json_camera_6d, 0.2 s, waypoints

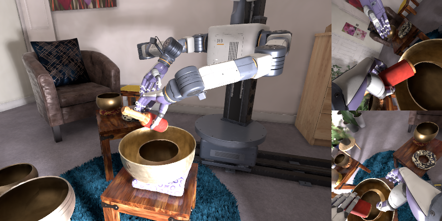R -67 -83 817, -4 90 -43, -75 26 61, 77, tips 15 1 124, 21 92 125, 4 93 125, -13 93 122, -27 91 109. L -63 35 678, -44 85 27, 53 50 -69, 45, tips 16 -16 124, 21 -76 125, 4 -75 125, -12 -68 122, -27 -71 109. Base. Camera 781, -1 -94 -33
{"right": {"position": [-0.067, -0.083, 0.817], "rotation": [-0.660, -0.351, -0.665, -0.750, 0.256, 0.610], "gripper": 0.077, "thumb": [0.015, 0.001, 0.124], "index": [0.021, 0.092, 0.125], "middle": [0.004, 0.093, 0.125], "ring": [-0.013, 0.093, 0.122], "little": [-0.027, 0.091, 0.109]}, "left": {"position": [-0.063, 0.035, 0.678], "rotation": [0.725, 0.162, 0.670, 0.527, 0.496, -0.690], "gripper": 0.045, "thumb": [0.016, -0.016, 0.124], "index": [0.021, -0.076, 0.125], "middle": [0.004, -0.075, 0.125], "ring": [-0.012, -0.068, 0.122], "little": [-0.027, -0.071, 0.109]}, "base": [0.000, 0.000, 0.000]}

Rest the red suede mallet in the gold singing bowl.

{"right": {"position": [-0.077, -0.092, 0.836], "rotation": [-0.660, -0.348, -0.666, -0.750, 0.255, 0.610], "gripper": 0.077, "thumb": [0.015, 0.000, 0.124], "index": [0.021, 0.093, 0.126], "middle": [0.004, 0.093, 0.126], "ring": [-0.013, 0.093, 0.122], "little": [-0.027, 0.094, 0.107]}, "left": {"position": [-0.062, 0.053, 0.672], "rotation": [0.710, 0.176, 0.682, 0.557, 0.452, -0.697], "gripper": 0.030, "thumb": [0.019, -0.053, 0.112], "index": [0.021, -0.053, 0.119], "middle": [0.004, -0.063, 0.122], "ring": [-0.012, -0.068, 0.122], "little": [-0.027, -0.071, 0.109]}, "base": [0.000, 0.000, 0.000]}
